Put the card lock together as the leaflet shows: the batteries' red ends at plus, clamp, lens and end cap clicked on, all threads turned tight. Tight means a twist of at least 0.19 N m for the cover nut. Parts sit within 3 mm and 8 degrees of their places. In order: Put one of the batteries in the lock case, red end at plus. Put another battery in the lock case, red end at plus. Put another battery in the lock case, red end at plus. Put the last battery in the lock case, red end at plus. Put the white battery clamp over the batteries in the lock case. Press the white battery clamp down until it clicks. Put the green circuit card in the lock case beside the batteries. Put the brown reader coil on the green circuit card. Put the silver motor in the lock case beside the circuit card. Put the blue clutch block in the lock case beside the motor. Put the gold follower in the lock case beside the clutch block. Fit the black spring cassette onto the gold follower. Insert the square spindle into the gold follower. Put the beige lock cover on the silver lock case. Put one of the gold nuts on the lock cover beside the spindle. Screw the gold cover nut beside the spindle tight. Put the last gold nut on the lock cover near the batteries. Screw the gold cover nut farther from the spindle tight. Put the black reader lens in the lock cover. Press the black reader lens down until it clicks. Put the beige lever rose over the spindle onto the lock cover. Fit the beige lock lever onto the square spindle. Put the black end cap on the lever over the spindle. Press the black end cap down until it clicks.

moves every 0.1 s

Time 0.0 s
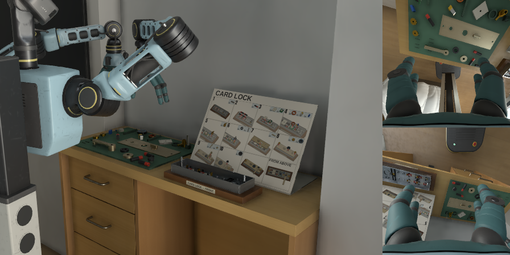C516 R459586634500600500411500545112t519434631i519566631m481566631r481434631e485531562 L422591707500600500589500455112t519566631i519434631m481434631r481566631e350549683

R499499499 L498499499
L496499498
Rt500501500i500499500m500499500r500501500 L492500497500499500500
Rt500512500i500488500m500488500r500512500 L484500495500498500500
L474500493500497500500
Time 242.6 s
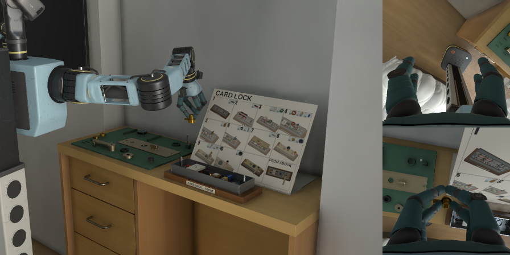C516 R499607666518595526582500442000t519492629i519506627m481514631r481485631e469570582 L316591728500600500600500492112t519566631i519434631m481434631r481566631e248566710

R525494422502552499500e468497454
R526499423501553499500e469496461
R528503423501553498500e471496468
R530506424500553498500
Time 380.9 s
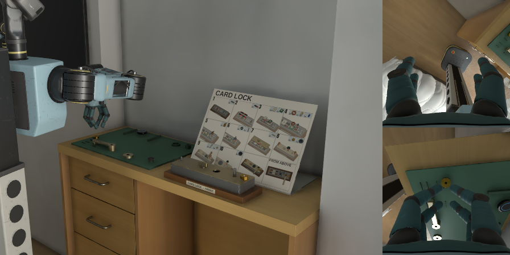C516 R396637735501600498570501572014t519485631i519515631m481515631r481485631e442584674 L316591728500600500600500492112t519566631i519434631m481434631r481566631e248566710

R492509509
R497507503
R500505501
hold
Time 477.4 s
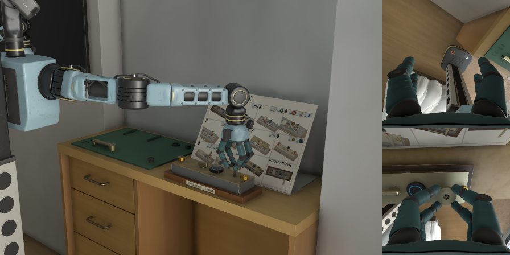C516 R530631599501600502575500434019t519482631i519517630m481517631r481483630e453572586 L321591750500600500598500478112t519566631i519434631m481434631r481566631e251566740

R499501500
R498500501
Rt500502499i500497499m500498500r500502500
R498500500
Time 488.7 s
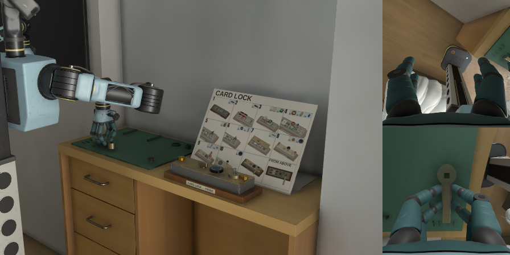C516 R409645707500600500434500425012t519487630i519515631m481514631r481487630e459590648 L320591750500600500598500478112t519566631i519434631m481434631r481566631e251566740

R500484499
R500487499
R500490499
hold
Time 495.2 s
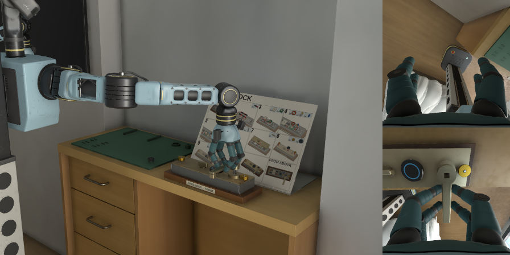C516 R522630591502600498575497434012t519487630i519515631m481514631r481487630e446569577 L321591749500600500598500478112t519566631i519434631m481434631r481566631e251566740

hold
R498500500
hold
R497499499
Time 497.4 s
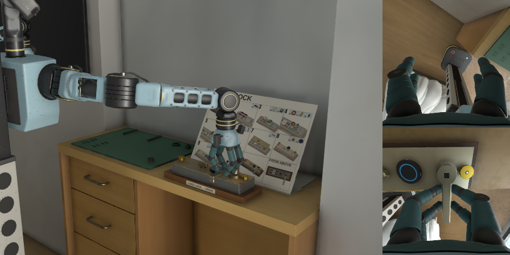C516 R522633591502600498575498434012t519487630i519514631m481514630r481486630e446569577 L321591749500600500598500478112t519566631i519434631m481434631r481566631e251566740

Rt500499500i500501500m500501500r500499500
Rt500497500i500503500m500503500r500497500
Rt500495500i500505500m500505500r500495500
Rt500493500i500505500m500506500r500494500
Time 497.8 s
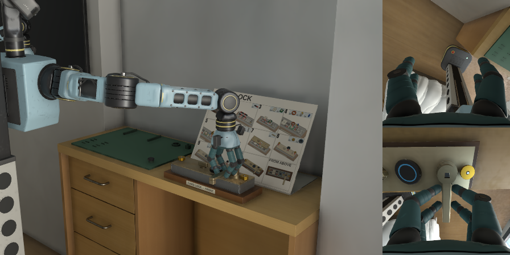C516 R522634591502600498575497434018t519484631i519518631m481517631r481483631e446569577 L321591749500600500598500478112t519566631i519434631m481434631r481566631e251566740

Ri500505500
Rt500497500i500502500m500503500
Rm500501500
R499496500
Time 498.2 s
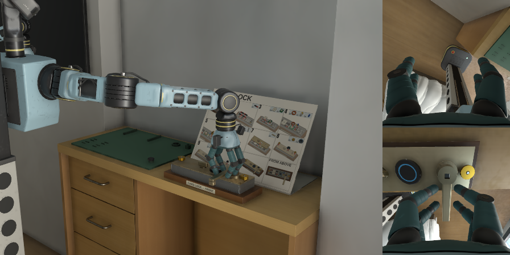C516 R522634591502600498575497434027t519478631i519522631m481522631r481478631e446569577 L321591750500600500598500478112t519566631i519434631m481434631r481566631e251566740

R499491500
R498482500
R498475500
R498478500
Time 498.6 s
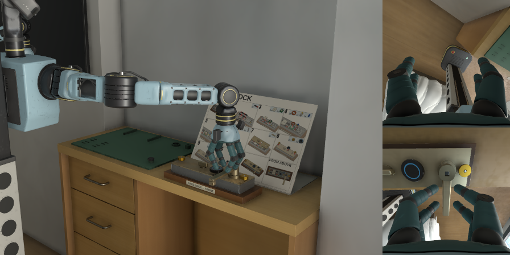C516 R522628591502600498575497434027t519478631i519522631m481522631r481478631e446569577 L321591750500600500598500478112t519566631i519434631m481434631r481566631e251566740

R499485500
hold
hold
hold
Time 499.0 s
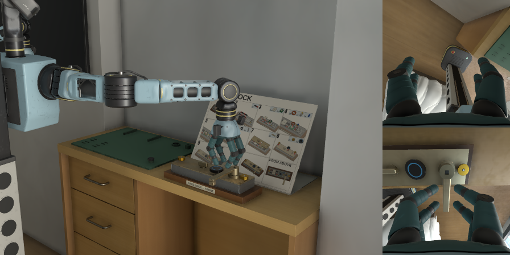C516 R522626591502600498575497434027t519478631i519522631m481522631r481478631e446568577 L321591750500600500598500478112t519566631i519434631m481434631r481566631e251566740

R488500512500494500500t500496500i500503500m500503500r500497500e493503493
R476500525501488500500e488500488
R462501542502480499500t500497500m500503500e480499482
R453502553502474500500
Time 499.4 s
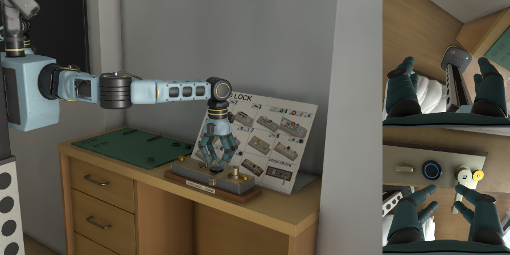C516 R515626600503600499584497445034t519475631i519524631m481524631r481476631e442568574 L321591749500600500598500478112t519566631i519434631m481434631r481566631e251566740

R446503560502471500500
R444503563503469501500
R443504564503469501500
R443504564503468502500e498502498
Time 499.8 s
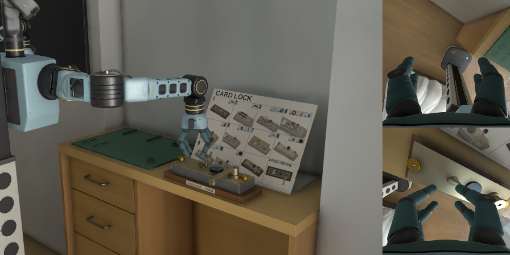C516 R497628620503600502597497476034t519475631i519525631m481525631r481475631e437567570 L321591750500600500598500478112t519566631i519434631m481434631r481566631e251566741

R443505564503468502500e503504501
R444505564503468502500e511505508
R444506564503469502500e516504512
R444507564503469502500e522505518
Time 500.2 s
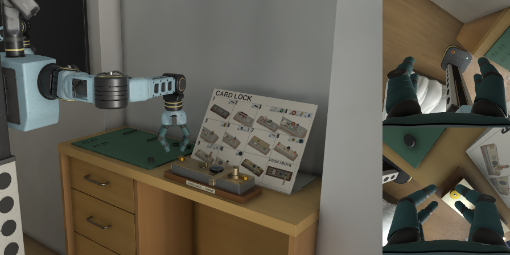C516 R479630641501600505599498512034t519475631i519525631m481525631r481475631e440568572 L321591750500600500598500478112t519566631i519434631m481434631r481566631e251566740

R444509564503469502500e527508523
R445510562503469502500
R450511556502472502500
R458512547502476502500
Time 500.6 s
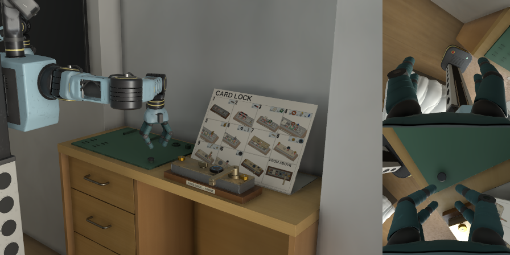C516 R462633661498600506590499543034t519475631i519525631m481525631r481475631e449571581 L321591750500600500598500478112t519566631i519434631m481434631r481566631e251566740

R469512533502483502500
R480511521502489502500
R489509510
R495507504
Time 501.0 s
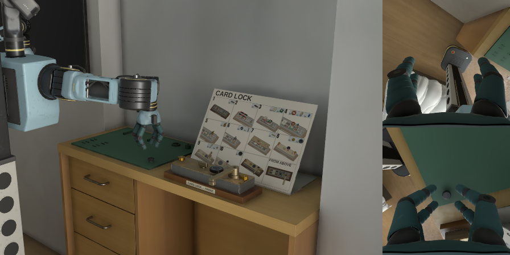C516 R456637668495600507584500554034t519475631i519525631m481525631r481475631e454573588 L321591750500600500598500478112t519566631i519434631m481434631r481566631e251566740

R498505501
hold
hold
hold
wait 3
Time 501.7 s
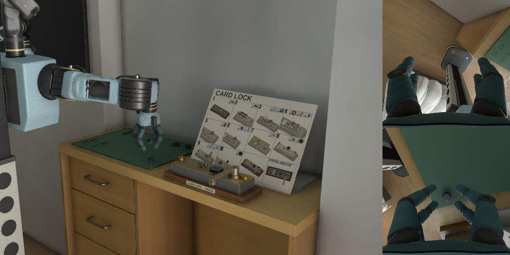C516 R456638668495600508584500554034t519475631i519525631m481525631r481475631e455573588 L321591750500600500598500478112t519566631i519434631m481434631r481566631e251566740

R500500499
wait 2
R500509498500500499500
R501518498
R501523497
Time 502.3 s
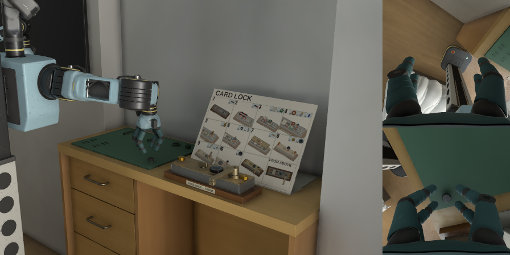C516 R456641668495600507584500554034t519475631i519525631m481525631r481475631e455573588 L321591750500600500598500478112t519566631i519434631m481434631r481566631e251566740

R501522498
R501518498
R500514499
R500509499
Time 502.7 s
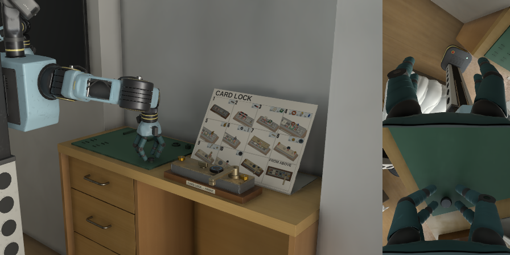C516 R457647667496600507584500555034t519475631i519525631m481525631r481475631e455574589 L321591750500600500598500478112t519566631i519434631m481434631r481566631e251566740

R499505499
hold
R499501499
hold
Rt500505500i500494500m500495500r500504500
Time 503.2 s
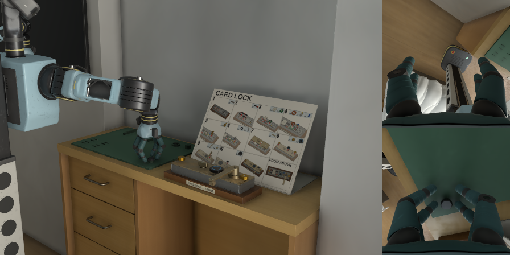C516 R456648667496600508584500554034t519475631i519525631m481525631r481475631e455574589 L321591750500600500598500478112t519566631i519434631m481434631r481566631e251566740

hold
Rt500505500r500504500
Rt500505500i500495500m500495500r500504500
Rt500504500m500495500r500504500
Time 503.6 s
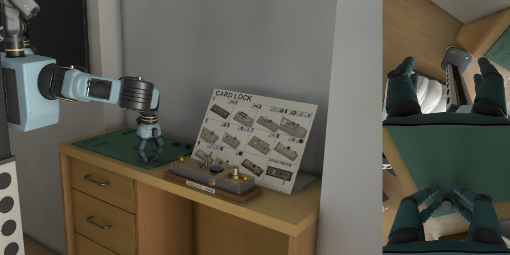C516 R456648667496600508584500554022t519481631i519519631m481520631r481479631e455574589 L321591750500600500598500478112t519566631i519434631m481434631r481566631e251566740

Rr500504500
Ri500496499m500497499
Rt500500499r500502499
hold
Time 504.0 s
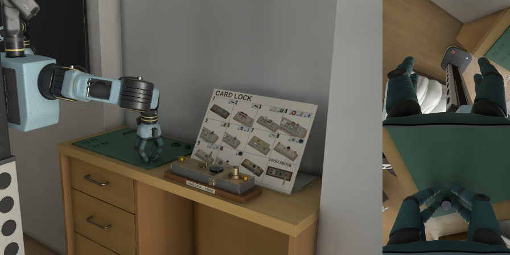C516 R456648667496600508584500555016t519483631i519515631m481519631r481481631e455574589 L321591750500600500598500478112t519566631i519434631m481434631r481566631e251566740

Ri500499499
hold
hold
R499497500
R499494500
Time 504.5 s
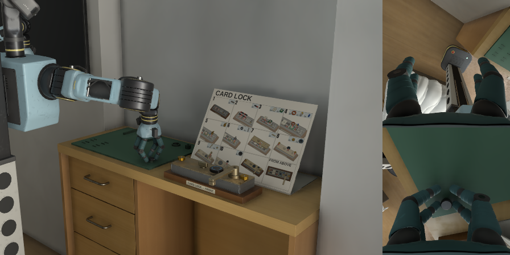C516 R456648667496600507584500555015t519483630i519514630m481519631r481481631e455574589 L321591750500600500598500478112t519566631i519434631m481434631r481566631e251566740

R499490499
R499488499
R500486499
R500485499
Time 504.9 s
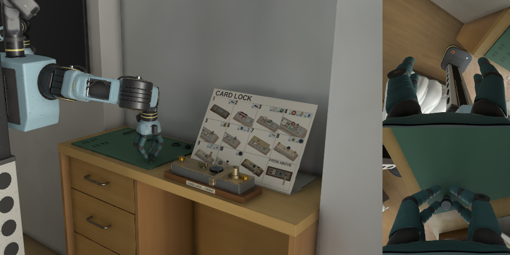C516 R456645667496600508584500554015t519483630i519514630m481519631r481481631e455574588 L321591750500600500598500478112t519566631i519434631m481434631r481566631e251566740

R500487500
R499491500
R499495500499500500500
hold
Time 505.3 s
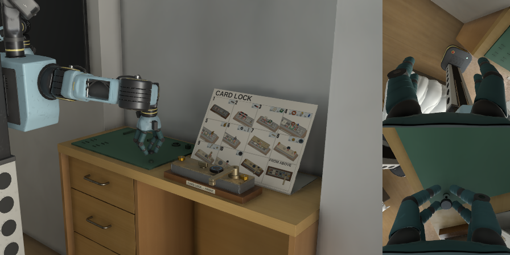C516 R456641667496600507584500555015t519483630i519514630m481519631r481481631e455573588 L321591750500600500598500478112t519566631i519434631m481434631r481566631e251566740

hold
R500499499
hold
hold
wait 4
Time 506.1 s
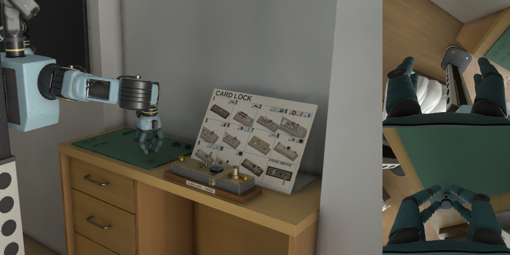C516 R457641667496600507584500554015t519483630i519514630m481519631r481481631e455573588 L321591750500600500598500478112t519566631i519434631m481434631r481566631e251566740

R507489491500504500500
R517479482500509500500
R532474467500517500500
R544475454499524499500e474490468
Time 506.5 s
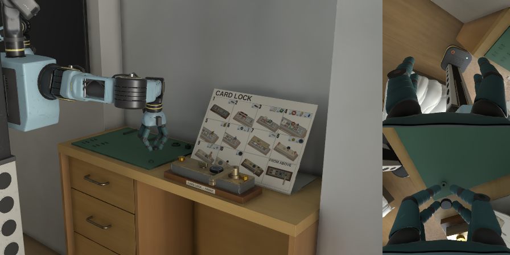C516 R463635661496600507590500544015t519483630i519514630m481519631r481481631e452571584 L321591750500600500598500478112t519566631i519434631m481434631r481566631e251566740

R553479445498528499500e473493470
R557483441498530500500
R558488440498531500500
R559490439498532500500
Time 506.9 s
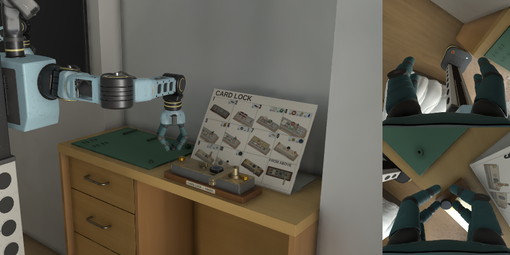C516 R482630643498600507599501512015t519483630i519514630m481519631r481481631e443569575 L321591750500600500598500478112t519566631i519434631m481434631r481566631e251566740

R559492439498532500500
R560493438498532500500e497501497
R560494438498532499500
R560495438498532499500
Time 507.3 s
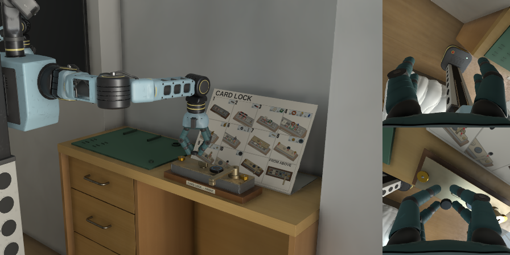C516 R502628623499600506597502476015t519483630i519514630m481519631r481481631e441568573 L321591750500600500598500478112t519566631i519434631m481434631r481566631e251566740

R559496438497532500500
R558497440497532500500
R553498446497529500500
R545499454498524499500
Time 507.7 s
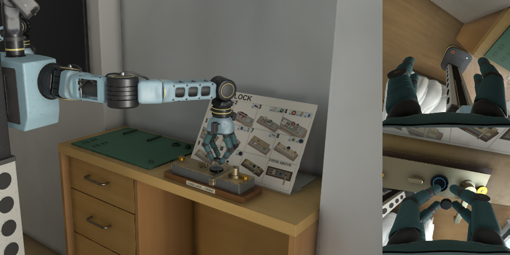C516 R521627604499600504583503445015t519483630i519514630m481519631r481481631e447569578 L321591749500600500598500478112t519566631i519434631m481434631r481566631e251566740

R533499466498518499500
R521499477498512499500
R511501488
R504503495
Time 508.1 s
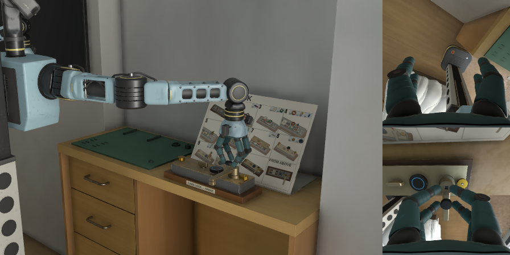C516 R528627597500600503575502434015t519483630i519514630m481519631r481481631e452571584 L321591749500600500598500478112t519566631i519434631m481434631r481566631e251566740

R501504499
R499504500
R499502500500500499500
R499501500
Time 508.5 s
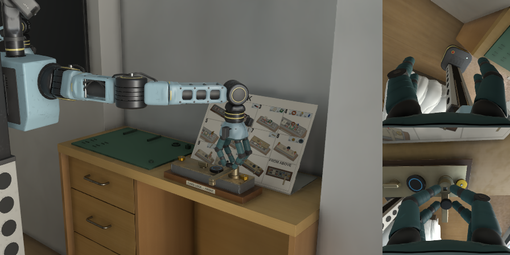C516 R528628596500600502575501434015t519483630i519514630m481519631r481481631e452571584 L321591750500600500598500478112t519566631i519434631m481434631r481566631e251566740

hold
hold
hold
hold
hold
hold
R498498500
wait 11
R501499503500501499500
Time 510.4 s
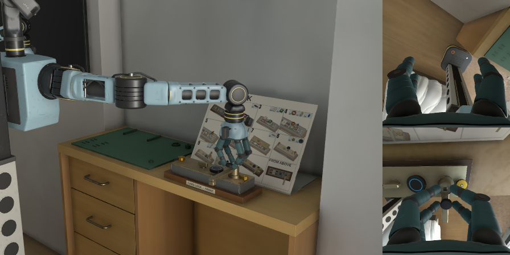C516 R528628597501600502575501434015t519483630i519514630m481519631r481481631e452571584 L321591750500600500598500478112t519566631i519434631m481434631r481566631e251566740

R504499506501501498500
R507500510501502497500
R509500512501502497500
R508500512501502497500
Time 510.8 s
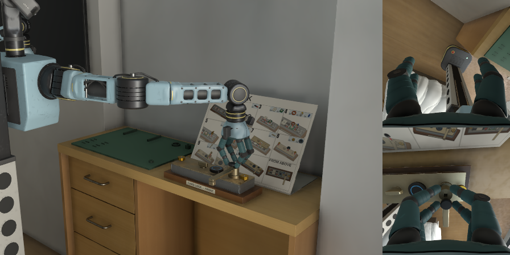C516 R531629600503600503574500432015t519483630i519514630m481519631r481481631e453571585 L321591750500600500598500478112t519566631i519434631m481434631r481566631e251566740

R507499510501501497500
R504500506
R501502503
hold
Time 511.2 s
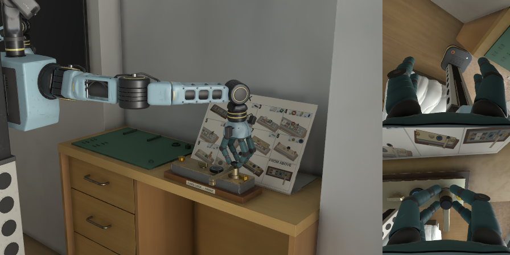C516 R532629602506600504573499432015t519483630i519514630m481519631r481481631e454572587 L321591749500600500598500478112t519566631i519434631m481434631r481566631e251566740

R499503500
R499502499
R499502500
R499502500
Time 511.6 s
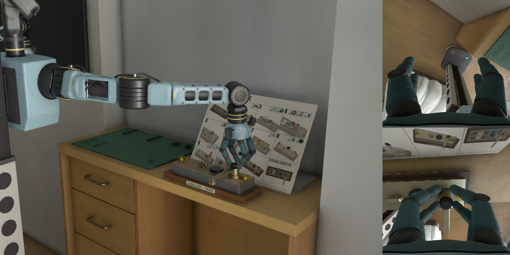C516 R532630602506600504573499432015t519483630i519514630m481519631r481481631e454572587 L321591749500600500598500478112t519566631i519434631m481434631r481566631e251566740

hold
R498500500
hold
hold
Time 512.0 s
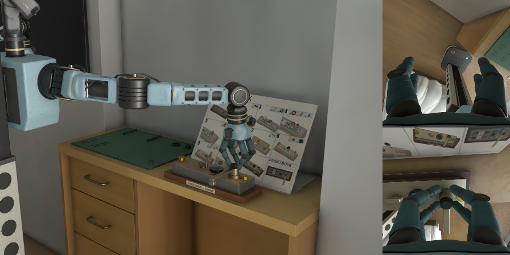C516 R532631602506600504573499432015t519483630i519514630m481519631r481481631e454572587 L321591749500600500598500478112t519566631i519434631m481434631r481566631e251566740

R498499499
R499499499
hold
R500499499
R500499500
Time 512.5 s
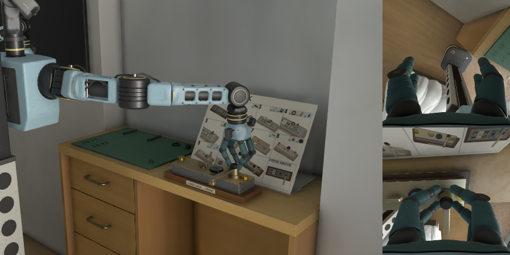C516 R532631602506600504573499432015t519483630i519514630m481519631r481481631e454572587 L321591750500600500598500478112t519566631i519434631m481434631r481566631e251566740

R500498501
hold
hold
R498499499
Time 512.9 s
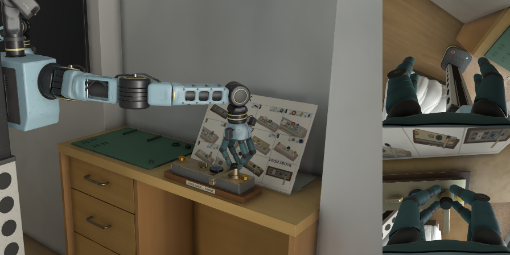C516 R533630602506600504573499432015t519483630i519514630m481519631r481481631e454572587 L321591749500600500598500478112t519566631i519434631m481434631r481566631e251566740

hold
hold
hold
hold
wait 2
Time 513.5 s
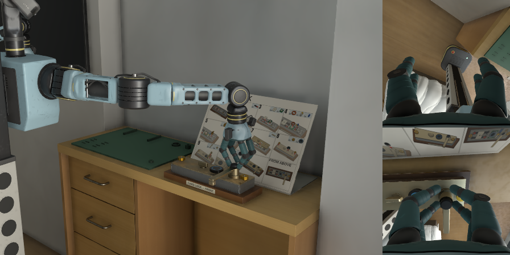C516 R532630602506600504573499432015t519483630i519514630m481519631r481481631e454572587 L321591749500600500598500478112t519566631i519434631m481434631r481566631e251566740

hold
Ri500501500
Rt500497501i500505501m500501500r500499500
Rt500493501i500509501m500504500r500496500
Rt500492501i500510501m500506500r500495500
Rr500495500
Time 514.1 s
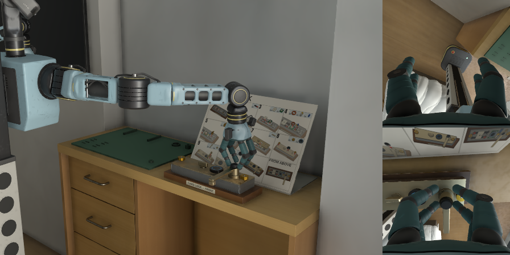C516 R532630602506600504573499432027t519478631i519521631m481522631r481478631e454572587 L321591749500600500598500478112t519566631i519434631m481434631r481566631e251566740

hold
hold
hold
R499497500
R499493500501500500500
